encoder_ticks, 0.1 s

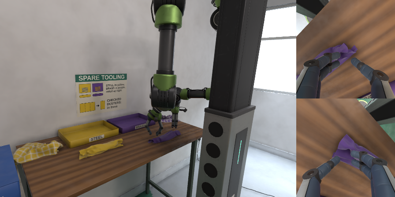R joints -20 -21 104 -30 -72 -107, 325 -167 904, -11 12 -99, -68 72 16, 24, tips 0 -21 145, 12 20 147, -12 20 146. L joints -51 -11 94 -39 -89 -80, 317 40 902, 0 0 -100, 69 73 0, 24, tips 0 21 145, 12 -20 146, -12 -20 147. Torso joints 839. Base. Camera -430 777 1344, 73 -66 -21, -66 -75 4
1824,1808,3227,1710,1232,835,24,0,-21,145,12,20,147,-12,20,146,1470,1919,3119,1599,1034,1143,24,0,21,145,12,-20,146,-12,-20,147,839,0,0,2048

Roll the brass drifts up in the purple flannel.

1843,1824,3218,1722,1198,864,24,0,-21,145,12,20,147,-12,20,146,1478,1935,3105,1607,999,1184,25,0,21,145,12,-20,147,-12,-20,147,839,0,0,2048
